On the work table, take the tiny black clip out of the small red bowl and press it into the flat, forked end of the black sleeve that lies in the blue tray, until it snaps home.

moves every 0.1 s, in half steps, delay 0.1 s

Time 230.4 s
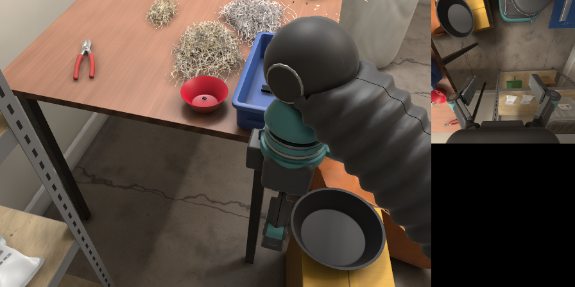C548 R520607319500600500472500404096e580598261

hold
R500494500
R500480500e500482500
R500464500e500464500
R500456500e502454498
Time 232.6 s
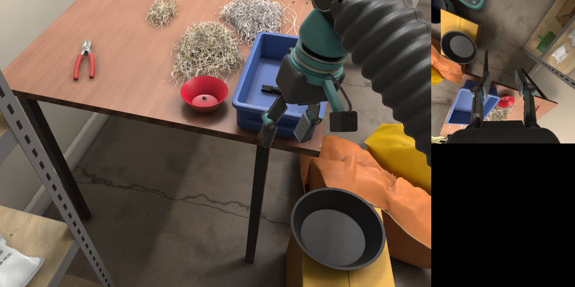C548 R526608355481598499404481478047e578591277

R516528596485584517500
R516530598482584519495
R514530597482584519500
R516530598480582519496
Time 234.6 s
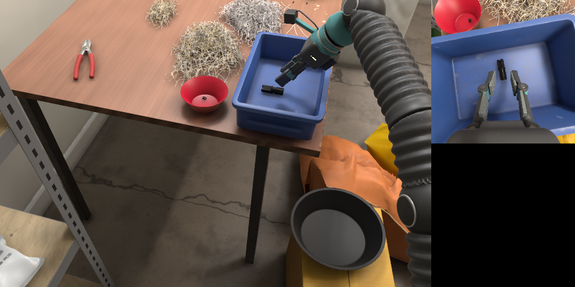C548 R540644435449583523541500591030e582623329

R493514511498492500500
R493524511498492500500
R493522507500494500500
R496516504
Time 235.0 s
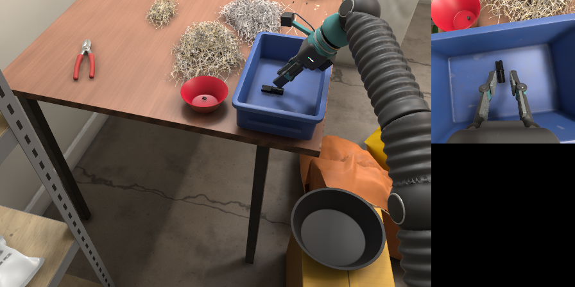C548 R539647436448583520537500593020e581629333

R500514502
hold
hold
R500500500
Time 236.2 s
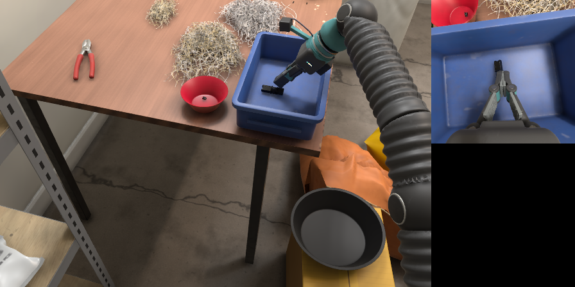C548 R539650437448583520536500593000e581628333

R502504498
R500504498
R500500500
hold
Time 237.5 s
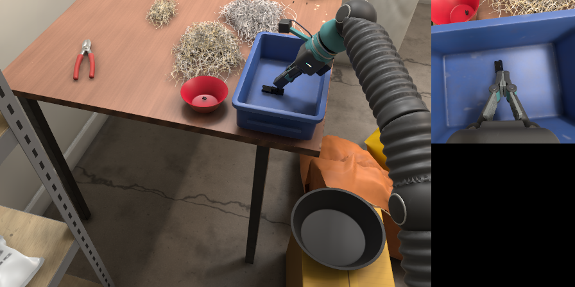C548 R539651436448583519534500594000e581627332

R494504471500492498500
R494504475500492500500
R495504484
R499502492498498500500
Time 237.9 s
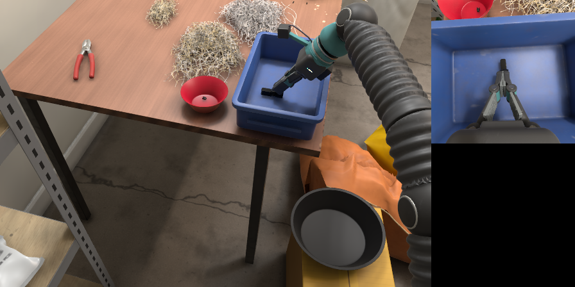C548 R538651431447583517529499596000e581621327

R500498498
R500496500
R500494502
R503496512
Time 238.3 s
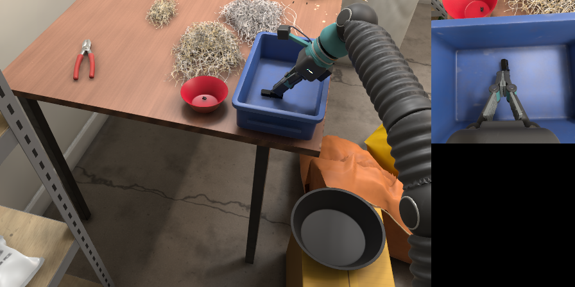C548 R537650430447583516528500596000e581621327

R506500521
R505506516
R500508506
R496504494500498500500
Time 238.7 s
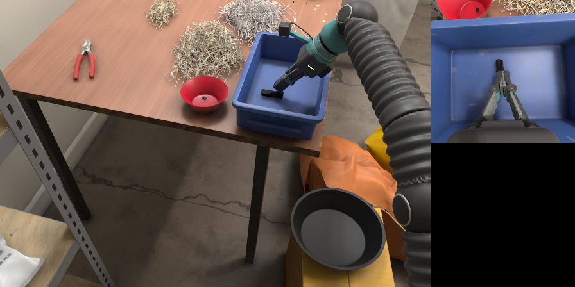C548 R538650433447583516528500596000e581626331

R495504484500496500500
R496504476500492500500
R494504471500490500500
R496504476
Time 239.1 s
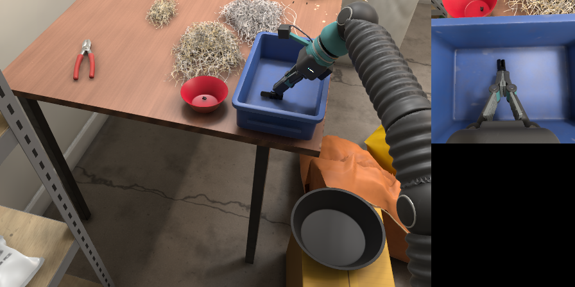C548 R538651430446583514526500597000e581622328

R497504482500496498500
R499502490
R500498496
R502496500
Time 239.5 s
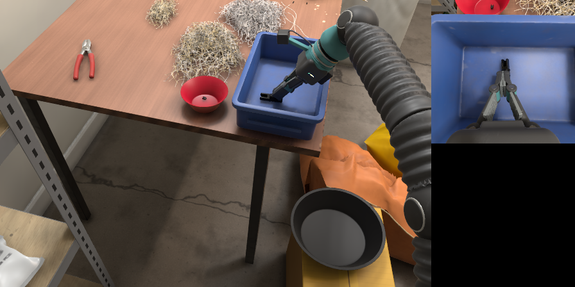C548 R537651426446583513522499598000e581619325

R500490502500500500532
R502474506
R501462510
R501470508
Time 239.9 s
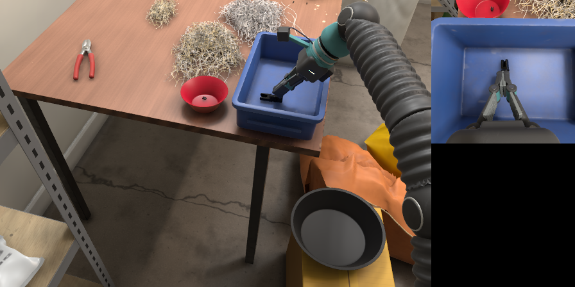C548 R537648427446583513522499598000e581620326

hold
hold
hold
R500500500
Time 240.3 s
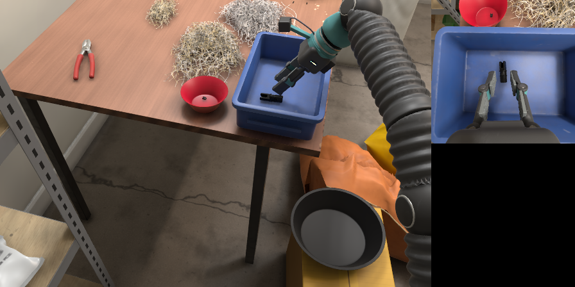C548 R537644428446583513522499598032e581623329

hold
hold
R494470500501514508500
R482442501505528514497
R454428500509536517500
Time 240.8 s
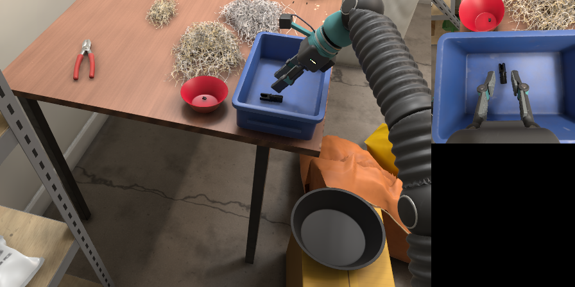C548 R536641428444581517528500596032e581622328

R421438504509538517500
R399458504509530513500
R387480505507520507500
R383504505504512502500
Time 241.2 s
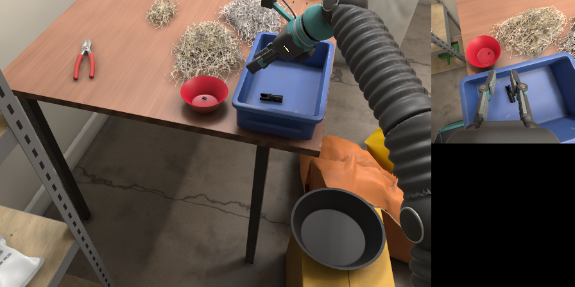C548 R520630429442574535550498587029e576614319

R385520503502508500500
R404548500494506494500
R426574496487504485500
R454576494485502483500
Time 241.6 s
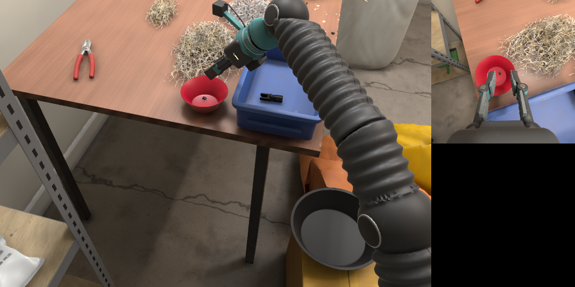C548 R498637429447577536555498584029e564621322

R477560492487502485500
R492532495
R498512498
hold
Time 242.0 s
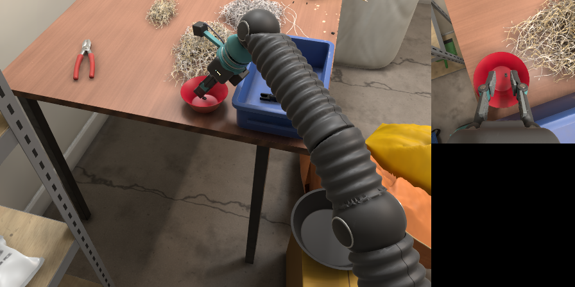C548 R493647428454583531556500583029e557629327

R500500500
hold
hold
R496506502498512498477
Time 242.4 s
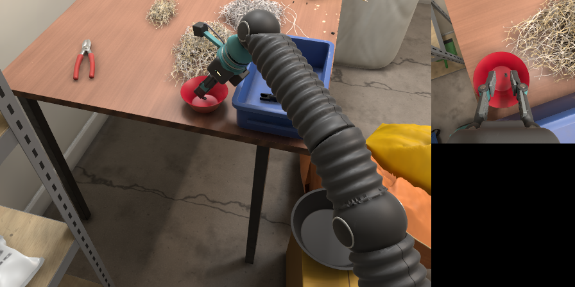C548 R493647428454583531556500583029e557629327

R492514505494526496500
R487522509494534494500
R489522511496536494500
R491518507496524496500
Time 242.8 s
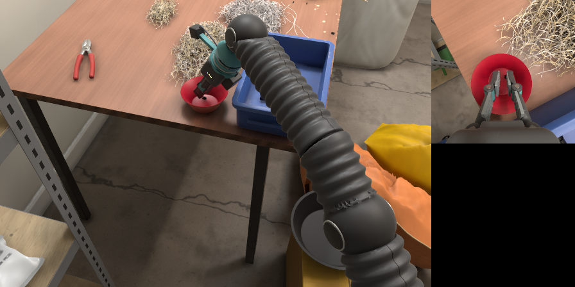C548 R491651430463586536570500571004e554631327

R496514504496510496500
R500508502
hold
hold
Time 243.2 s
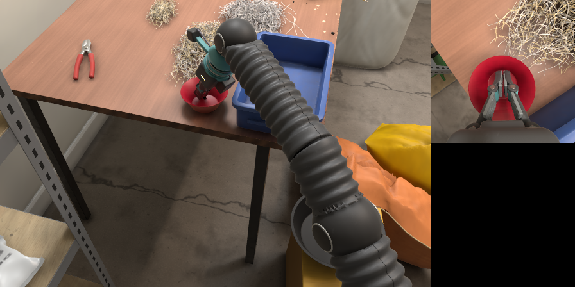C548 R490653431468587537575500566002e551635329

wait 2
R500502500
hold
R500502500
R500502500
R500504500
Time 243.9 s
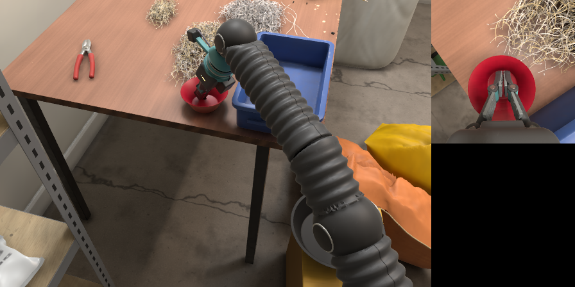C548 R490654431468587537575500566002e551635328

R500504500
R500506500
hold
R500500500
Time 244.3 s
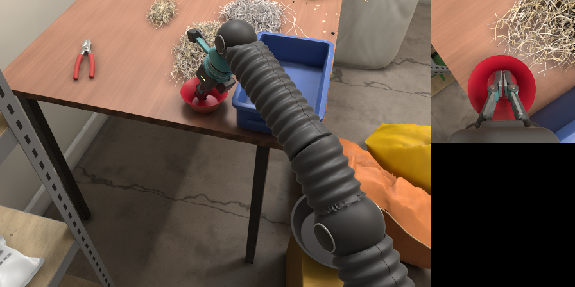C548 R490654431468587537575500566002e551634328

hold
hold
hold
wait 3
R500502498498500500500
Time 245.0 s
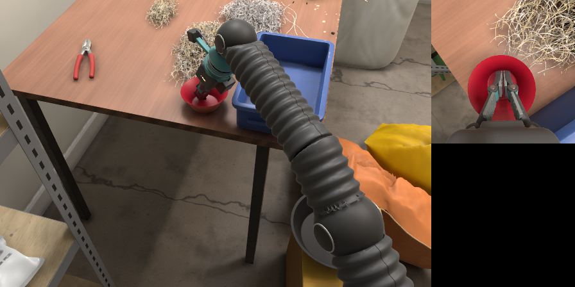C548 R490654431468587537575500566002e551635328

R500502496498500498500
R500502494498500498500
R501502492498500498500
R501502492496500498500
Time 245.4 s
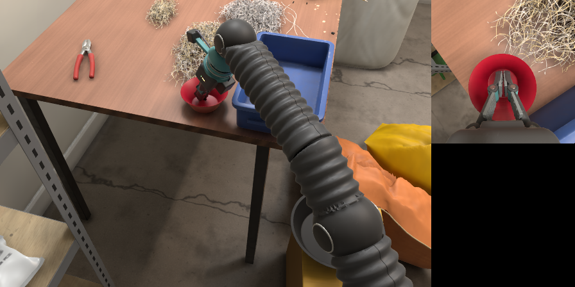C548 R491654430469588536575500566002e551635328

R499502492
R499502492498500498500
R501502492498500498500
R500502494
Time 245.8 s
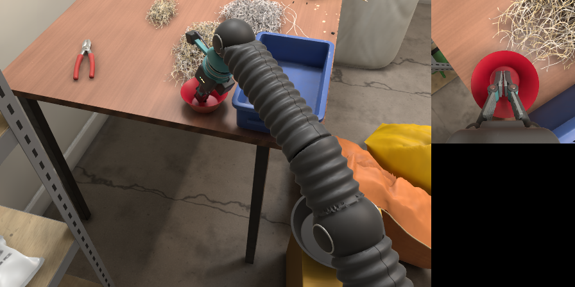C548 R490654428470589535575500566002e551634328

R500498496
R500492498502500502528
R502480500506500504500
R504470498507500507500
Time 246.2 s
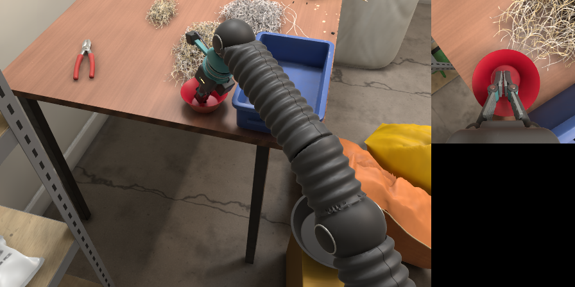C548 R491653428470589535575500566002e551633327

R502480498506500504500
hold
hold
R500498500
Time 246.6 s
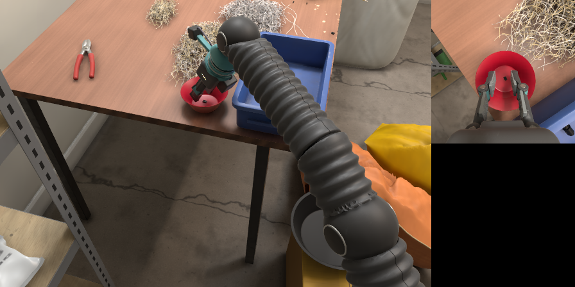C548 R491650427467587538575499566030e553628324

hold
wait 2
R502504502500488500483
R502508502500478498500
R504512504500470496500
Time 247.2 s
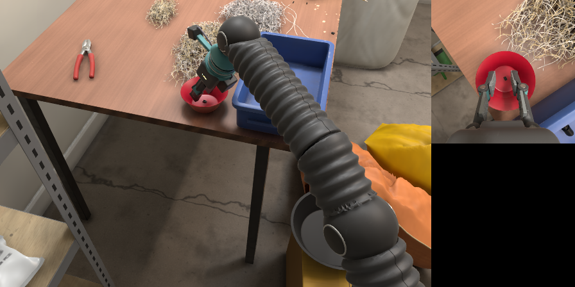C548 R491650427466587537573499568030e553628324

R502512502500468494500
R502514502500478496500
R498514500498492496500
R500510500
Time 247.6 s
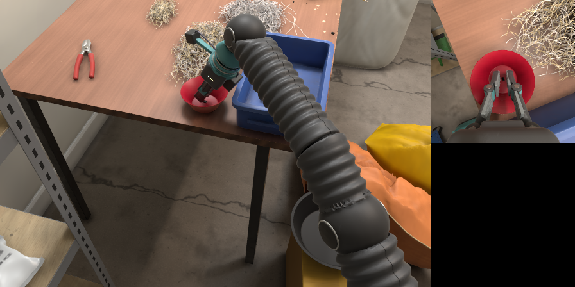C548 R491652428463588530558497581013e553634329

R500508500498500498500
R500500500
R500504500498500498500
hold
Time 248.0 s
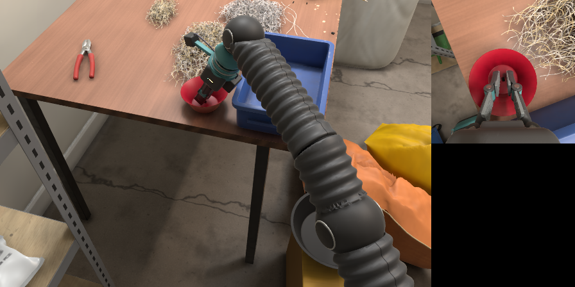C548 R491654428464589529558497581013e552637330

R500500500
hold
R500500500500500500487
hold
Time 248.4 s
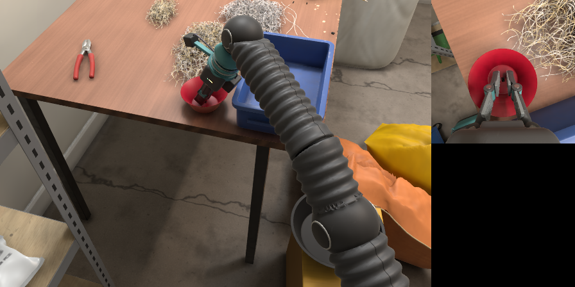C548 R491654428465589529558497581013e552639331

hold
hold
hold
hold
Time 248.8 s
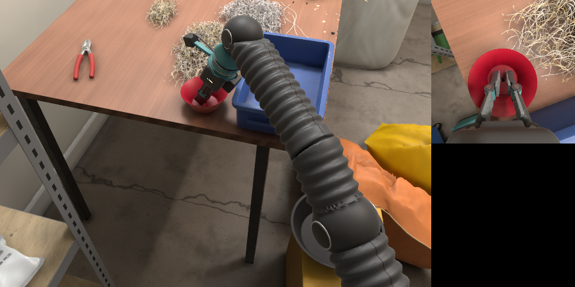C548 R491654428465589529558497581008e552639331

hold
hold
hold
hold
R500488500504500504500
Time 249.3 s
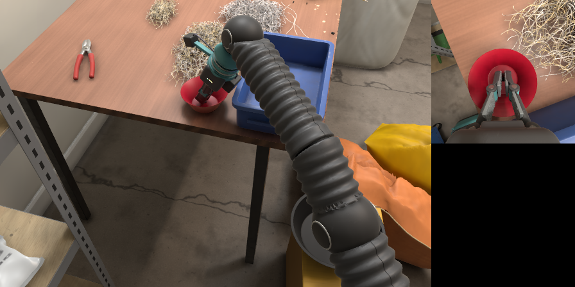C548 R491654428465589529558497581006e552639331

R502474498507500511500
R506452496511496515500
R510440499513490519500
R518420497521480518500
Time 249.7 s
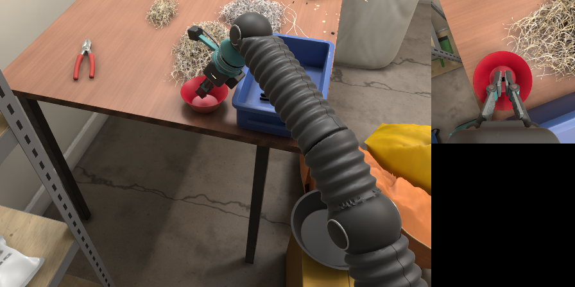C548 R492648428457584533556497583006e555630327

R525408494529468512500
R531424492539454495500
R533456495544444477500
R533480495545442463500
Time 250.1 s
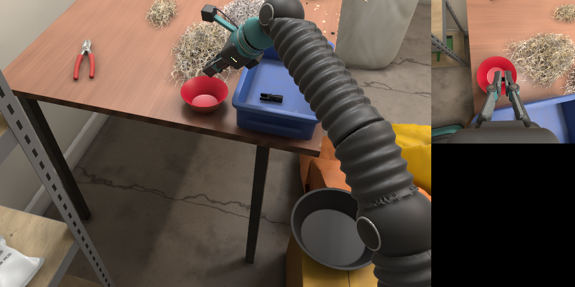C548 R498632427446575537532478592006e563620321

R531492492544442457500
R529498492540440453500
R531500492538438453500
R531504494536438453500
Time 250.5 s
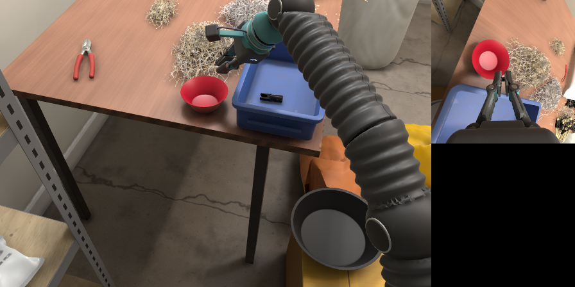C548 R504630426453579539481448583006e565617319

R531500494536438453500
R530502496532436452500
R530500496530436452500
R532502497528434452500
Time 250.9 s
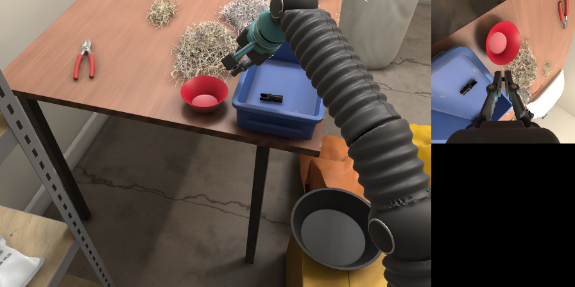C548 R511630425463584539430447548006e565616318

R532500497528434454500
R532502499526432454500
R532500499524432454500
R532502499520432453500
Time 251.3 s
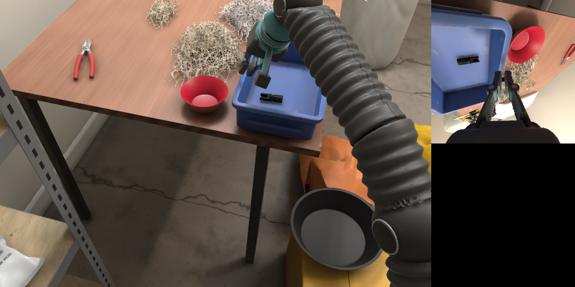C548 R518631424472587540404471497006e566615317

R530506500516432451500
R528512500514432449500
R526518500510434447500
R524522500504436444500
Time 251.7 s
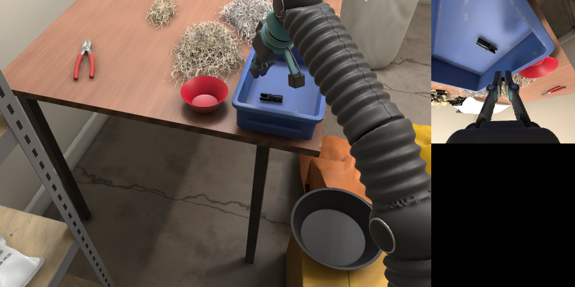C548 R524632424484590540414507449006e566616318

R522534504499440440500
R518548505493446435500
R514556505487452433500
R508556505485462439500
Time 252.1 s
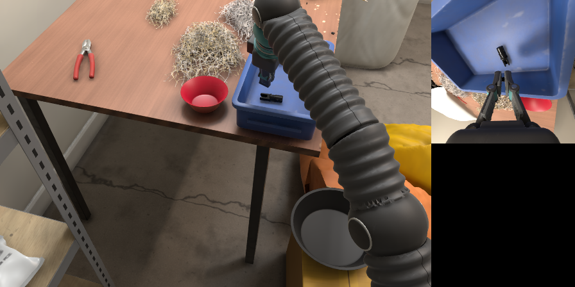C548 R528640425509593535453535419006e561622322

R508546503488474451500
R504534504494486471500
R502524506
R500516506
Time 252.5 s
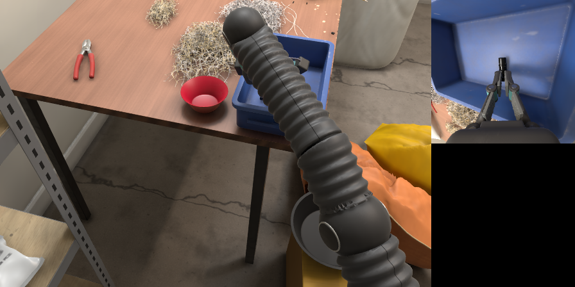C548 R530649426530590532479539410006e553632327

hold
R500502500
hold
hold
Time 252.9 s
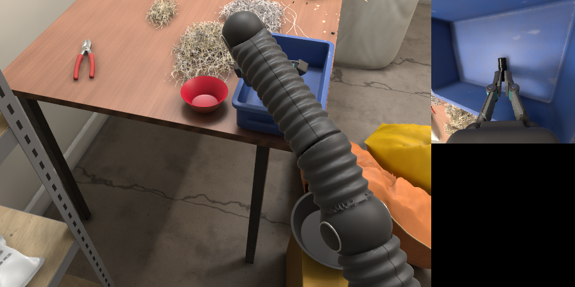C548 R530650427530590532479539411006e553632327

hold
R500500502
R500502502
hold
R500502500
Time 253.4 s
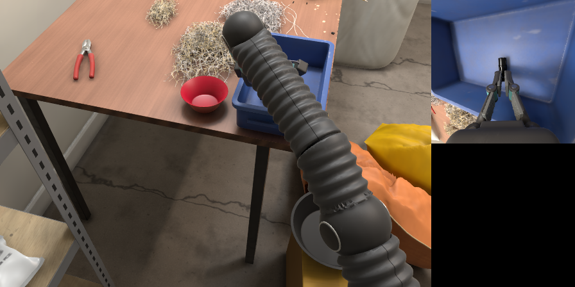C548 R530651427530590532479539411006e553632327

hold
R500502502
R500502502
R500504502
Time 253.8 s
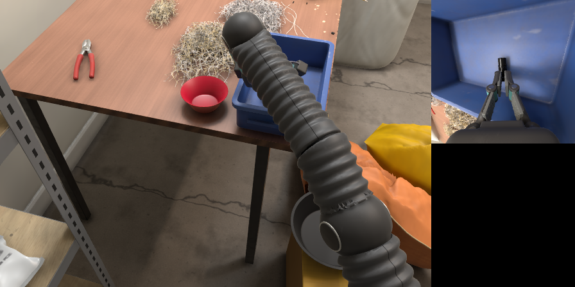C548 R530651427530590532479539411006e553632327

hold
hold
R500496498
R502494496
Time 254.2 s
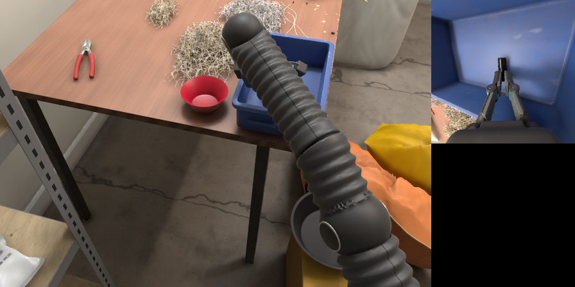C548 R530652427530590532479539411006e553632328

R504494496
R506498496
R506500498498502500500
hold
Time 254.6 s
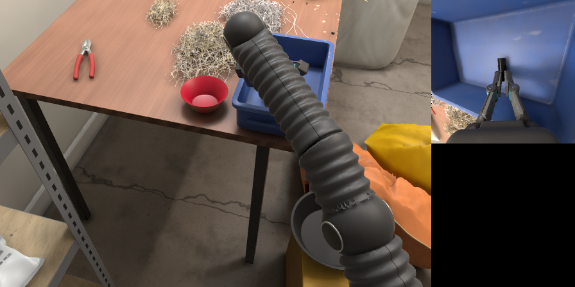C548 R530651427530590532479539411006e554631326

hold
hold
hold
R500502502500494498500
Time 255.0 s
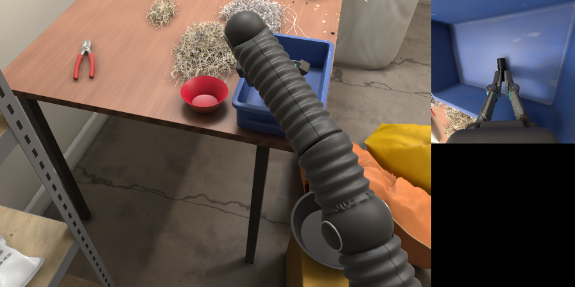C548 R531651427530590531478539410006e553632327

R500504502500490498510
R500502502502492500507
hold
hold
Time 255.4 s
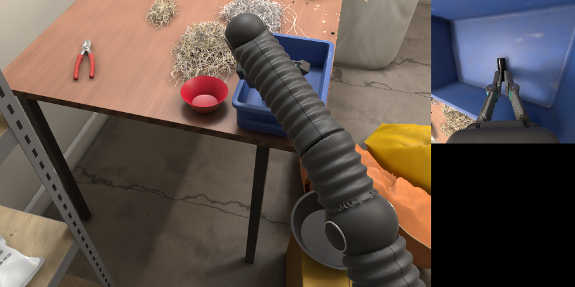C548 R531651427530590533482539410006e554629326

hold
hold
R500498498500500500507
R500492496
R500486494500504502540
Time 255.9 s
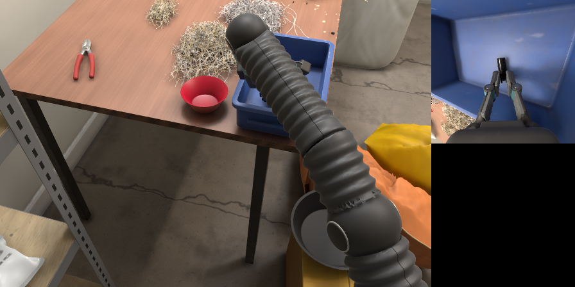C548 R531651427529590533483539410013e555628325

R500488494505518510540
R502494496512534521536
R506496496518552531500
R508496499519564540500
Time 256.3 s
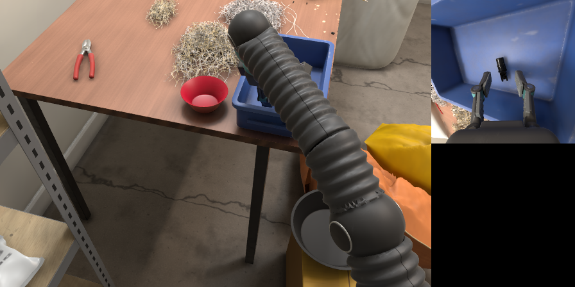C548 R531649426527590534468541415057e556626324

R506496498517570543500
R506496498517572543500
R506498498515572543500
R506498496513572543500
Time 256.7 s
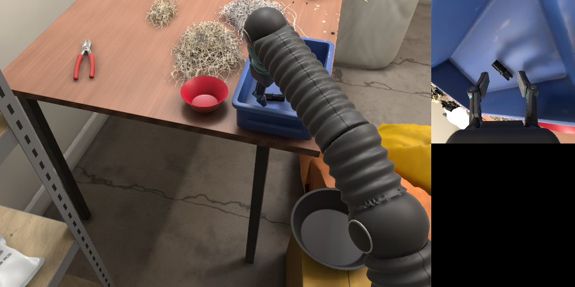C548 R532649426516592535422534448057e561620320

R506498496511572543500
R506500498509568543500
R506506502505554535500
R504510504502536522500
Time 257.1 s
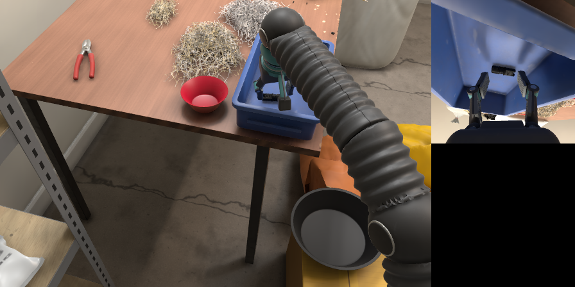C548 R534649425506593537400507498057e565615316

R500510504501518512500
hold
hold
hold
